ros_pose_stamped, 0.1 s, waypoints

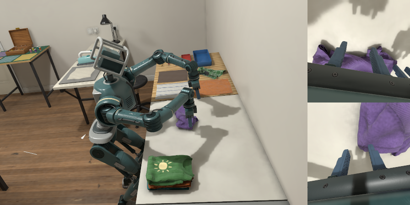R 499 -153 61, 1 0 -100, 0 100 0, 41. L 570 34 141, 15 0 -99, 0 -100 0, 51. Base. Camera 472 -1349 950, -12 85 -51, 99 6 -14
right_pose: {position: {x: 0.4993, y: -0.1532, z: 0.0609}, orientation: {x: 0.002, y: 1.000, z: 0.002, w: 0.004}}
right_gripper: {position: 0.0408}
left_pose: {position: {x: 0.5703, y: 0.0344, z: 0.1407}, orientation: {x: 0.997, y: 0.002, z: 0.073, w: 0.001}}
left_gripper: {position: 0.0510}
base: {forward: 0.0000, left: 0.0000, turn_left: 0.000}

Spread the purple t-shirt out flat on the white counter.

right_pose: {position: {x: 0.4993, y: -0.1532, z: 0.0569}, orientation: {x: 0.001, y: 1.000, z: 0.002, w: 0.004}}
left_pose: {position: {x: 0.5703, y: 0.0339, z: 0.1406}, orientation: {x: 0.997, y: 0.004, z: 0.072, w: -0.001}}
base: {forward: 0.0000, left: 0.0002, turn_left: 0.000}
